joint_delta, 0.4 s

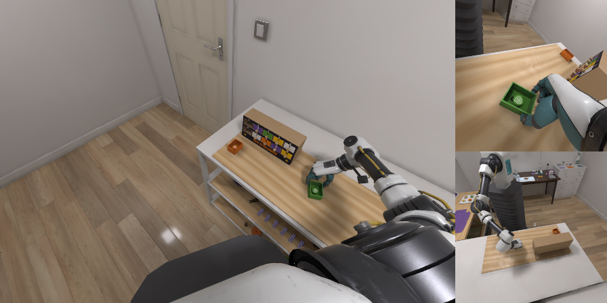R joints 1 55 65 96 -79 -84, 299 -515 34, -12 8 -99, 54 84 0, 31, tips 15 14 125, 15 76 125, 7 44 72, -10 40 65, -21 40 58. Torso joints 449. Base. Camera 62 -30 745, 59 -19 -78, -31 -95 0

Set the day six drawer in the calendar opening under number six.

R529504501490440556484t501517497i502485497m500500496r500500495l501500497 B500500500
